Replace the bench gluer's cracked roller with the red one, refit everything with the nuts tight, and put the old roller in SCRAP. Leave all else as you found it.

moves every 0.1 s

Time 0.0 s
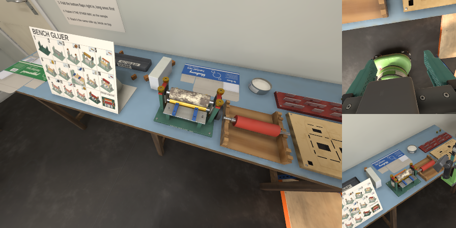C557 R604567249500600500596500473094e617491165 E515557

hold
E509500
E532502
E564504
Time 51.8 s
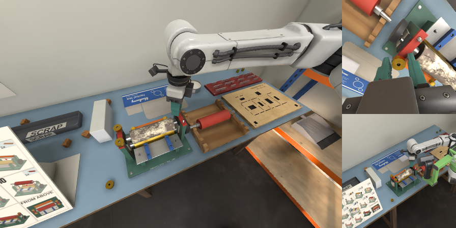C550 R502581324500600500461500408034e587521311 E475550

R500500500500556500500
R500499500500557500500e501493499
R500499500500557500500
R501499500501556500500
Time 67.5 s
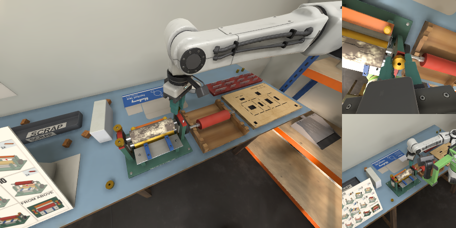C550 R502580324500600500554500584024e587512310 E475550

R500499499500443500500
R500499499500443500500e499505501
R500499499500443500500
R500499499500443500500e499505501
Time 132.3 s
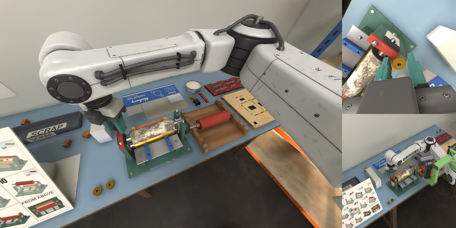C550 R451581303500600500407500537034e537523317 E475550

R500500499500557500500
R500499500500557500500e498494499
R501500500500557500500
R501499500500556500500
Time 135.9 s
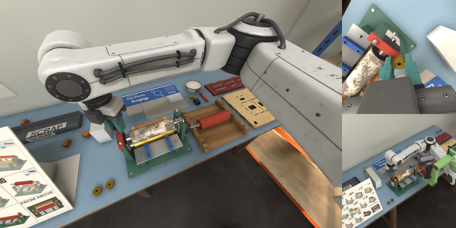C550 R451580303500600500401500515024e536523317 E475550

R500500498500443500500e500500500
R500500498500443500500
R500500498500443500500
R500500498500443500500e499504500
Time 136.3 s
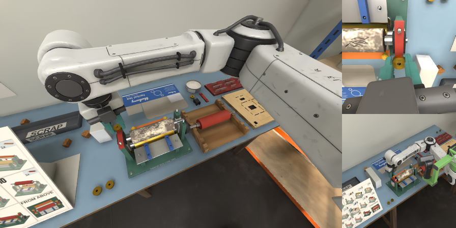C550 R451580303500600500422500437024e536524317 E475550

R500500498500443500510
R500500498500443500500e500500500
R501500499500447500500
R501500499500466500500
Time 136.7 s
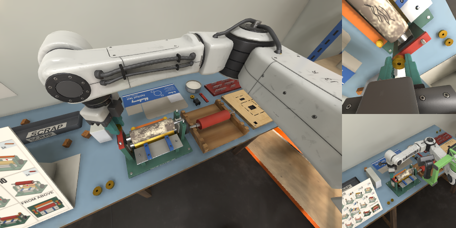C550 R451581303500600500492500400026e536525317 E475550

R500500499500487500500
hold
R500499500
hold
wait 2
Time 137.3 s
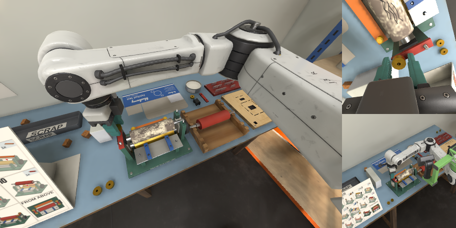C550 R451580303500600500504500400034e536525317 E475550

R500500500500523500500
R500500500500546500500e501495500
R500500499500556500500
R500499499500557500500
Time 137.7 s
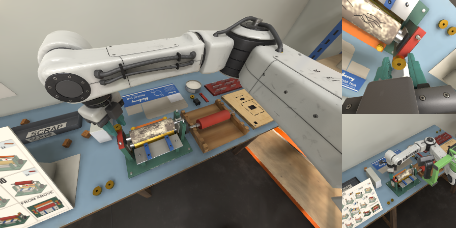C550 R451580303500600500452500412034e536524317 E475550

R500499500500556500500e500499500
R500499500500556500500
R500500500500557500500e501496500
R500500500500557500500
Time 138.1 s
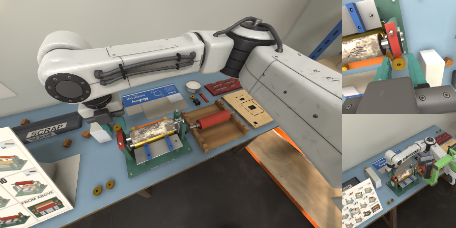C550 R451580303500600500403500476034e536524317 E475550

R501499500500557500500e501496500
R500500500500556500500
R500500500500556500500e501497500
R500500500500557500500
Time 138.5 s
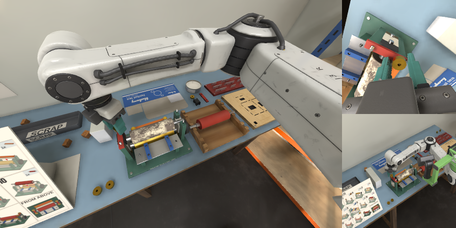C550 R451580303500600500417500555034e536523317 E475550

R501499500500557500500e501496500
R500500500500556500500
R500500500500556500500e498494499
R500500499500557500500
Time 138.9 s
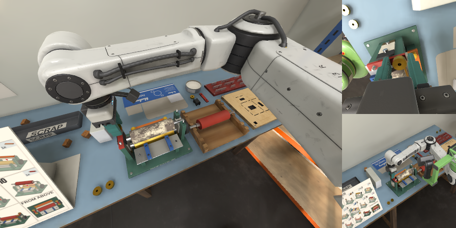C550 R451580303500600500485500599034e536521317 E475550

R500499499500557500500
R500498500500556500500e501495500
R500499500500556500500
R500500500500557500500e502495500
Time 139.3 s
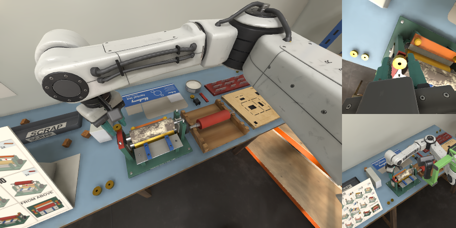C550 R451580303500600500563499578034e536519317 E475550

R500501500500557501500
R500499500500557500500e502495500
R500499500500556500500
R500500500500556500500e499493499
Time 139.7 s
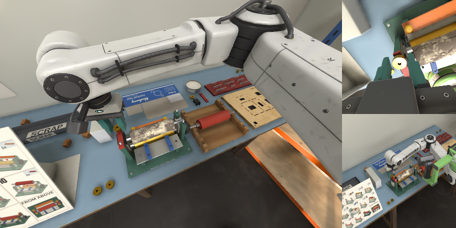C550 R451581303500600500600500506034e536518317 E475550

R500500500500557500500
R500499500500553500466
R501500499500535501500
R501500499500511501500e502497500
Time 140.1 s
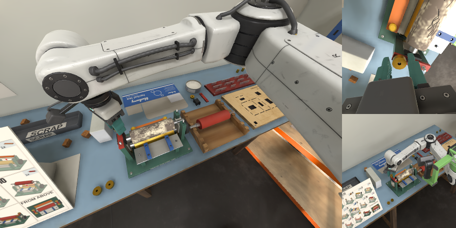C550 R451580303500600500580500439034e536516317 E475550

R500499500500480500500
R500499500500456500500
R500500499500445500500e499503500
R500500500500443500500
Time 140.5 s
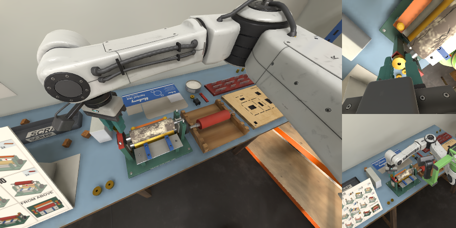C550 R451580303500600500599500486026e536516317 E475550

R500500500500443500500
R500500500500443500500e501506501
R500500500500443500500
R500500500500444500500e498503500
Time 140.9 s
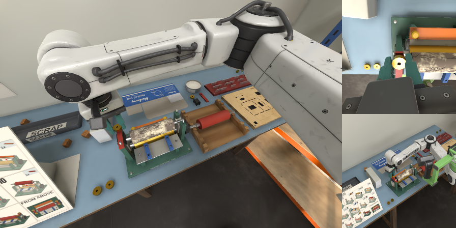C550 R451580303500600500577500564026e537519317 E475550

R500500500500444500500
R500500499500443500500e499503500
R500500499500443500500
R499500499500443500500e499502500
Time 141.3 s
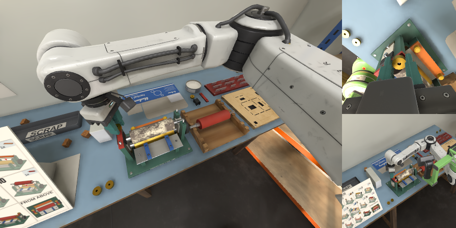C550 R452580303500600500505500600026e537520317 E475550

R499500499500443500500
R499500499500443500500
R500500499500443500500e499503500
R500500499500443500500
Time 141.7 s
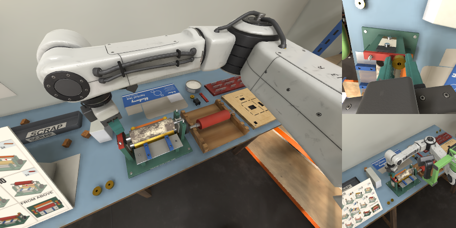C550 R451580303500600500429500571026e536522317 E475550

R500500499500443500500e499503500
R500500499500443500500
R500500499500443500500e500500500
R500500499500443500500
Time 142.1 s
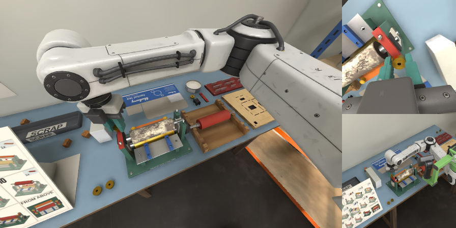C550 R451580303500600500400500495026e536523317 E475550

R500500498500443500500
R500500498500443500500e499504500
R500500499500443500500
R500499499500443500510e500501500
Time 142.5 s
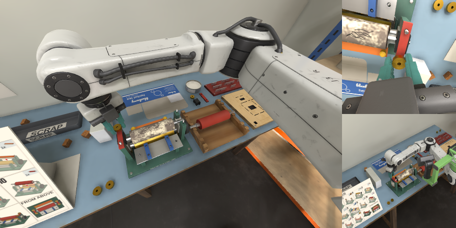C550 R451580303500600500437500422026e536525317 E475550

R500499499500443500508
R500499499500447500500e500501500
R500500499500466500500
hold
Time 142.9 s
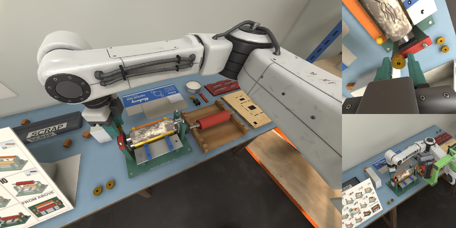C550 R451581303500600500502500400034e536526317 E475550

R501500500500498500500
hold
hold
hold
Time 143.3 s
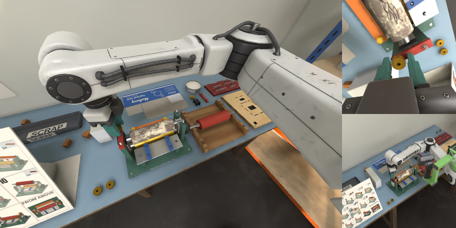C550 R451581303500600500504500400034e536526317 E475550

R500499500500523500500e500498500
R500500500500546500500
R500500500500556500500e501498500
R500500500500557500500
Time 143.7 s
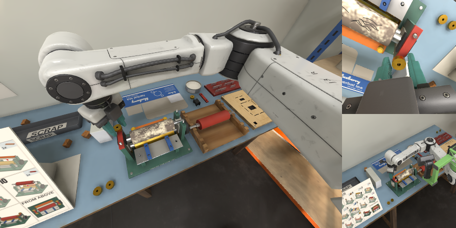C550 R451580303500600500444500417034e536525317 E475550

R500499500500557500500e501496500
R500499499500556500500
R500500500500556500500e501496500
R500500500500557500500
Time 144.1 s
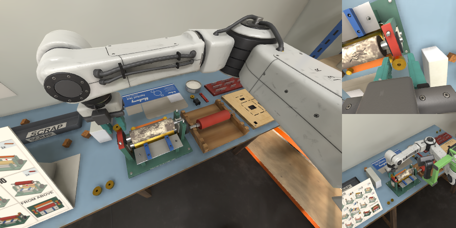C550 R451580303500600500401500486034e536523317 E475550

R500499500500557500500e501496500
R500499500500556500500
R500499500500556500500e501497500
R500500500500557500500
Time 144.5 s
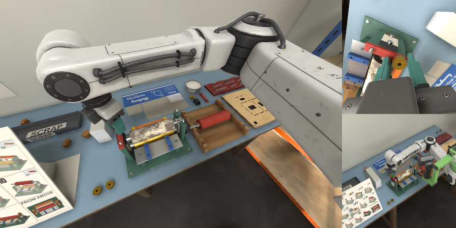C550 R451580303500600500423500564034e536522317 E475550

R500500500500557500500e501496500
R500500500500557500500
R500499500500556500500e501495500
R500500499500556500500
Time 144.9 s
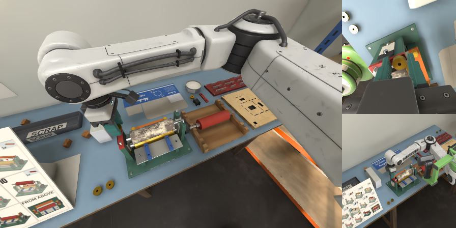C550 R451581303500600500495500600034e536522317 E475550

R500499499500557500500e499493499
R500500500500557500500
R500499500500556500500
R500499500500556500500e501496500
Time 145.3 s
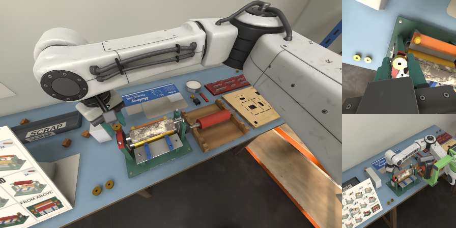C550 R451579303500600500570500571034e536519317 E475550

R500500500500557500500
R500500500500557500500e502495500
R501500500500556500500
R501499500500556500500e500492499
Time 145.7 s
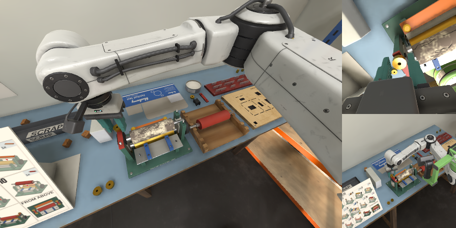C550 R451580303500600500600500496034e536518317 E475550

R500500499500557500500
R500499499500553501466
R500499500500535500500
R500499501500511500500
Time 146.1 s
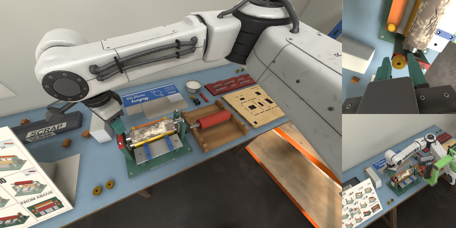C550 R451580303500600500579500439033e536515317 E475550

R500500500500480500500e500499500
R500500500500456500500
R500500500500445500500
R500500500500443500500e502506501
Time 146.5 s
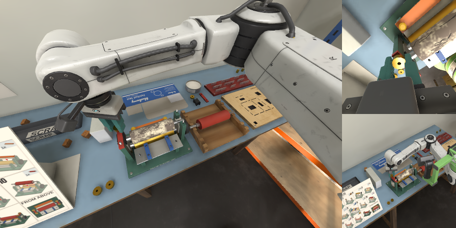C550 R451580303500600500600500496024e536517317 E475550

R500500500500443500500
R500500500500443500500e499503500
R500500500500443500500
R500500500500443500500e499502500
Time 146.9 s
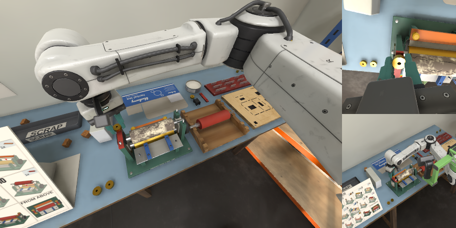C550 R452580303500600500570500572024e536519317 E475550

R500500500500444500500
R499500500500444500500
R499500499500443500500e499503500
R499500499500443500500
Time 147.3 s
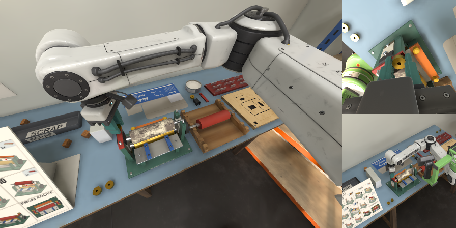C550 R452580303500600500494500600024e536520317 E475550

R499500499500443500500
R499500499500443500500e499503500
R499500499500443500500
R499500499500443500500e499503500
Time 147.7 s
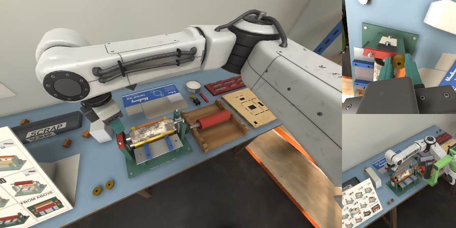C550 R451580303500600500422500563024e536522317 E475550

R500500499500443500500
R500500499500443500500e499502500
R500500498500443500500
R500500498500443500500e500502500
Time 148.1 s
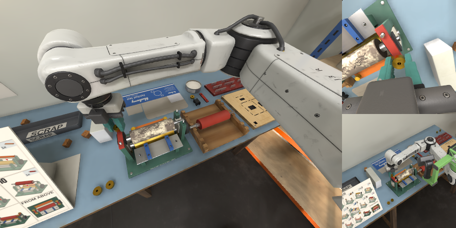C550 R451580303500600500401500484024e537523317 E475550

R500499498500443499500
R500499498500443499500e500501500
R500498498500443500500
R500498498500443500500e500500500
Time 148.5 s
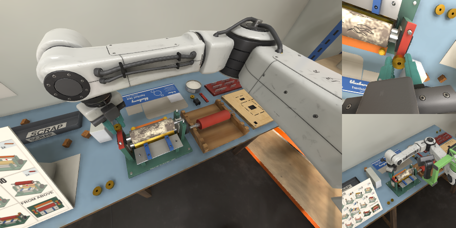C550 R451580303500600500445500416024e536524317 E475550

R500497499500443500500
R500498499500446499500
R501499499500466500500
R500499499500487500500
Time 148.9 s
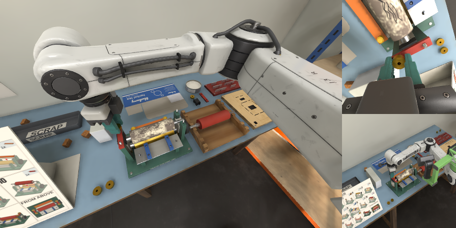C550 R451579303500600500504500400024e536525317 E475550

hold
hold
R500491499500501500500e501493500
R498484499500503500500e497487499
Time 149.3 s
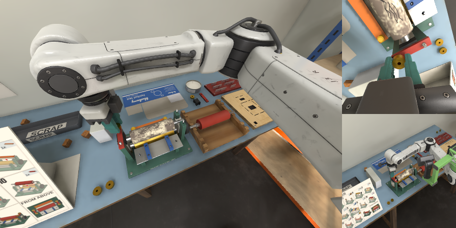C550 R451577303500600500504500400024e536525317 E475550

R492482496500506500500
R485488494499509500500
R477496491500515500500
R469506488500522500500
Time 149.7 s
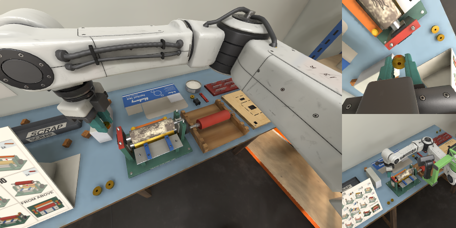C550 R443573300500600500486500401024e530521316 E475550

R463522485500531500500e463508489
R461536485500537501500e461514487
R465547487501540501500
R472553489501541501500
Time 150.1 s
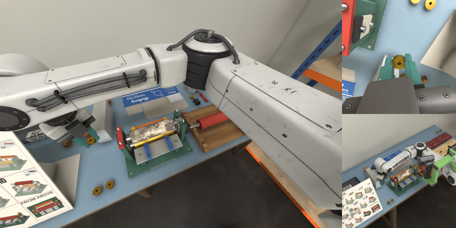C550 R428590294500600500437500423024e514527311 E475550

R480555492500539501500
R487553495500536501500
R494545498500527500500e493525493
R498536499501516500500
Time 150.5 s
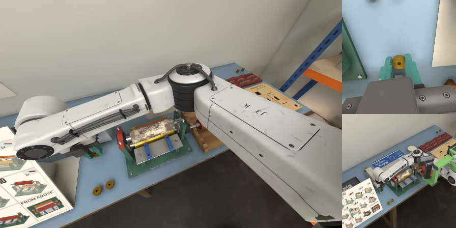C550 R423610293500600500409500459024e508540307 E475550

R499525499501508500500
R500517499500503500512
R500508500
hold
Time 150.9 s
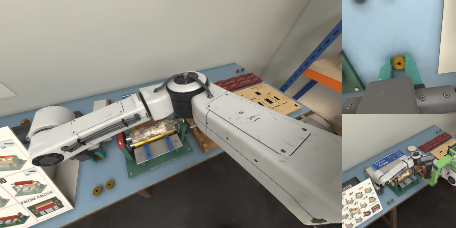C550 R423617292500600500407500463029e507545305 E475550

hold
hold
hold
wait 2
R501490500
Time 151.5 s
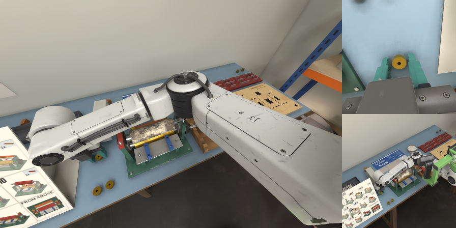C550 R423616292500600500407500463036e507545305 E475550

R501479500500500500492
R502465501e502480505
R504455500e506473507
R510447501e510469509
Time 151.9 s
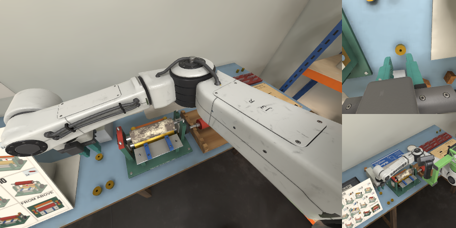C550 R424600292500600500407500463028e509537307 E475550

R516446502e515469510
R524447504
R531451504
R540460506
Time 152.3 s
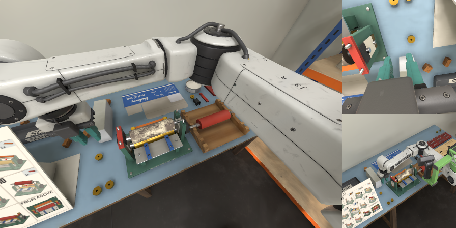C550 R436579294500600500407500463028e518525312 E475550

R545471507e544485514
R545490507e543494512
R538507505e538502509
R524518503
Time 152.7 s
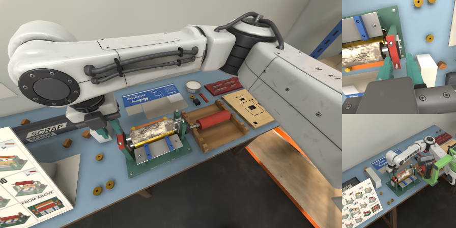C550 R453576297500600500407500463028e535522317 E475550

R510520501
R503518500
R501514500
R500507500
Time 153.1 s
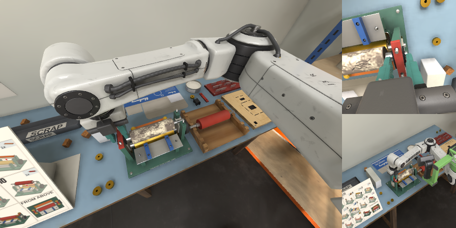C550 R454583297500600500407500463028e538527318 E475550

hold
hold
R500500500500499500472
hold
hold
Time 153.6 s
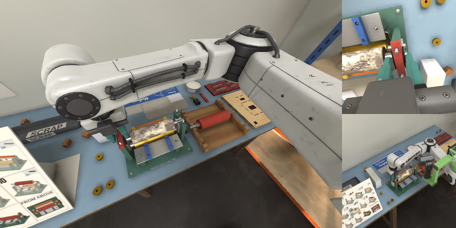C550 R454583297500600500407500462028e538527318 E475550

hold
hold
hold
hold
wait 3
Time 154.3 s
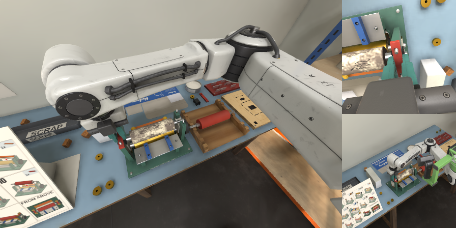C550 R454583297500600500407500462015e538527318 E475550

R500492499
R500484500
R500477503
R500476509
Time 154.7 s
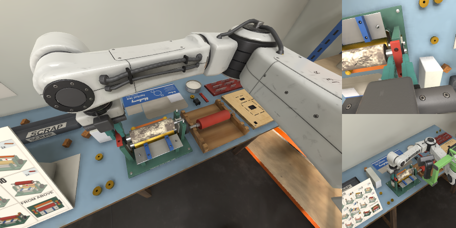C550 R454578297500600500407500462015e538525317 E475550

R498478526e504487500
R498486543e504490500
R497498553e504499500
R497512554e501509501
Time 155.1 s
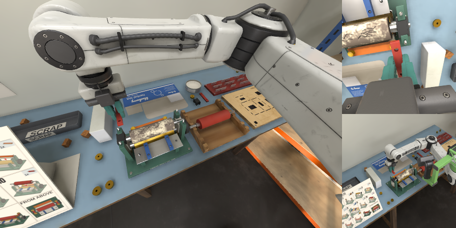C550 R453571313500600499407500462015e539520317 E475550

R498525551e499516500
R498535546e497520501
R498546537e495527499
R498550529501501501500e495526498
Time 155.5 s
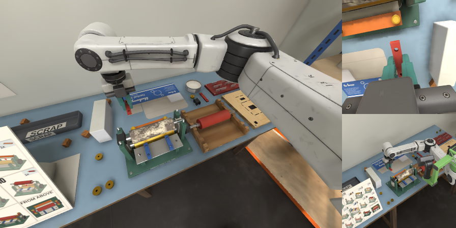C550 R453586333501600499407500462015e537529317 E475550

R499557521e494529498
R499556514e496530496
R499549507e495527496
R499538503
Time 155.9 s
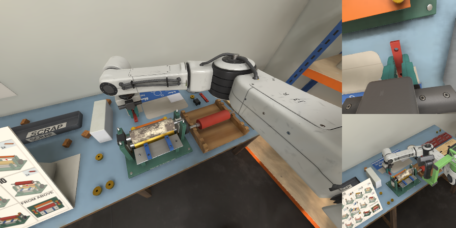C550 R452609339500600499407500463015e535541316 E475550

R500528500
R500517500500500500513
R500508500
hold
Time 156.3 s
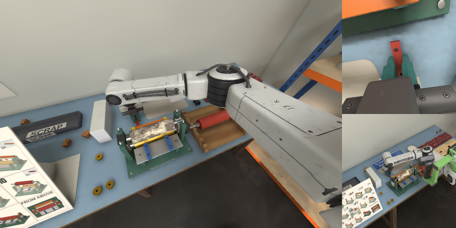C550 R452618340500600500407500463015e534546315 E475550

hold
hold
hold
hold
hold
